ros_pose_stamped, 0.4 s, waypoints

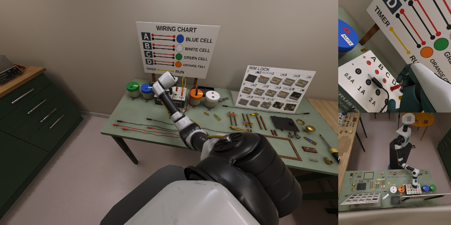R 553 -465 139, 2 -28 -96, 77 -61 19, 25, tips 17 19 107, 16 75 108, 6 43 74, -10 41 66, -22 39 59. Base. Head -38 50. Camera 57 -52 657, 50 -39 -77, -61 -79 0
pose: {position: {x: 0.5532, y: -0.4648, z: 0.1391}, orientation: {x: 0.897, y: 0.419, z: -0.052, w: 0.130}}
gripper: {position: 0.0247}
thumb: {thumb_x: 0.0166, thumb_y: 0.0192, thumb_z: 0.1065}
index: {index_x: 0.0163, index_y: 0.0748, index_z: 0.1076}
middle: {middle_x: 0.0063, middle_y: 0.0430, middle_z: 0.0739}
ring: {ring_x: -0.0098, ring_y: 0.0407, ring_z: 0.0656}
little: {little_x: -0.0217, little_y: 0.0391, little_z: 0.0592}
base: {forward: 0.0000, left: 0.0000, turn_left: 0.000}
head: {pan: -0.662, tilt: 0.871}

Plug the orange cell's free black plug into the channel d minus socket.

pose: {position: {x: 0.5574, y: -0.4734, z: 0.1298}, orientation: {x: 0.961, y: 0.273, z: 0.032, w: -0.007}}
gripper: {position: 0.0255}
thumb: {thumb_x: 0.0165, thumb_y: 0.0192, thumb_z: 0.1064}
index: {index_x: 0.0161, index_y: 0.0748, index_z: 0.1076}
middle: {middle_x: 0.0063, middle_y: 0.0431, middle_z: 0.0741}
ring: {ring_x: -0.0098, ring_y: 0.0408, ring_z: 0.0657}
little: {little_x: -0.0217, little_y: 0.0394, little_z: 0.0593}
base: {forward: 0.0000, left: -0.0001, turn_left: 0.000}
